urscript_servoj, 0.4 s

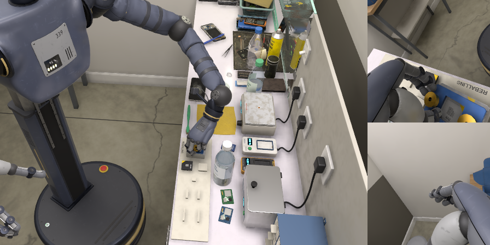R joints 59 105 -44 144 46 -62 140, 459 -371 500, 76 36 -54, 45 -89 3, 96, tips 15 -12 123, 21 106 124, 4 106 125, -13 107 122, -28 104 102. L joints 42 46 -64 80 98 -64 -81, 472 217 56, -1 1 -100, 13 99 1, 27, tips 15 -26 125, 24 -67 126, 6 -68 125, -10 -42 59, -22 -41 53. Torso joints 778. Base. Camera 896 -499 1097, -38 56 -74, 83 56 1
servoj([1.0289, 1.8317, -0.7728, 2.5086, 0.8088, -1.0905, 2.4470]) # right
rq_move(0) # right
set_thumb([0.015, -0.012, 0.123]) # right
set_index([0.021, 0.106, 0.124]) # right
set_middle([0.004, 0.106, 0.125]) # right
set_ring([-0.013, 0.107, 0.122]) # right
set_little([-0.028, 0.104, 0.102]) # right
servoj([0.7301, 0.8090, -1.1107, 1.4028, 1.7110, -1.1173, -1.4055]) # left
rq_move(183) # left
set_thumb([0.015, -0.026, 0.125]) # left
set_index([0.024, -0.067, 0.126]) # left
set_middle([0.006, -0.068, 0.125]) # left
set_ring([-0.010, -0.042, 0.059]) # left
set_little([-0.022, -0.041, 0.053]) # left
set_torso([0.778])
set_base([0.000, 0.000, 0.0000])

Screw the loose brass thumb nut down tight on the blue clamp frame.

servoj([1.0294, 1.8314, -0.7709, 2.5083, 0.8106, -1.0925, 2.4459]) # right
servoj([0.5392, 0.9501, -1.0416, 1.7036, 1.2472, -0.6846, -0.4376]) # left
rq_move(182) # left
set_thumb([0.016, -0.026, 0.125]) # left
set_ring([-0.010, -0.042, 0.062]) # left
set_little([-0.021, -0.039, 0.057]) # left
set_base([0.000, 0.000, -0.0002])
